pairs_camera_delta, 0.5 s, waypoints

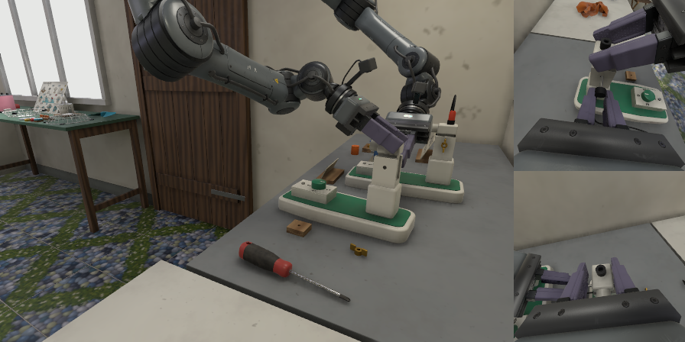R 272 -56 585, 70 65 -30, -56 24 -79, 43. L 301 -27 653, -48 77 -43, -80 -18 57, 18. Base. Camera 1127, -2 -95 -32

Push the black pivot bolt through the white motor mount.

R: position x=+0 y=+0 z=+0 rotation rx=+0.1 ry=+0.0 rz=+0.0 | L: position x=+0 y=+0 z=+2 rotation rx=+0.0 ry=+0.5 rz=+0.2 grip=+15 | base forward=+0 left=+0 turn_left=+0.0
